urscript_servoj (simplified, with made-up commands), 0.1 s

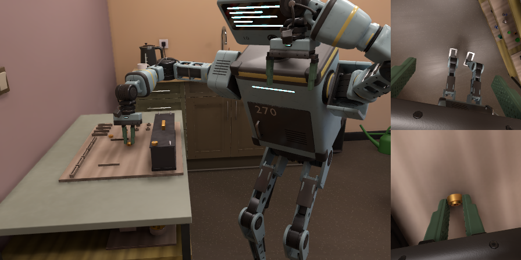R joints -29 96 48 100 95 -72 -22, 455 -513 39, 13 9 -99, 59 -81 0, 20. L joints 145 36 -73 103 122 -115 78, 401 161 353, 0 0 -100, 0 -100 0, 110. Torso joints 389. Base. Camera 1254 519 546, -72 -60 -34, -63 78 -3
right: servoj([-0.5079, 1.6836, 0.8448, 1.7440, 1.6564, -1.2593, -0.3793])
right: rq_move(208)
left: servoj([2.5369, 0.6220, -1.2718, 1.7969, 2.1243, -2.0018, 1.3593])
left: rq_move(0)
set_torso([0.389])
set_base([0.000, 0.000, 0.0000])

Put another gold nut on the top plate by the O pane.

right: servoj([-0.4792, 1.4978, 0.8554, 1.7889, 1.7147, -1.0871, -0.5251])
right: rq_move(255)
set_base([0.000, 0.000, 0.0001])
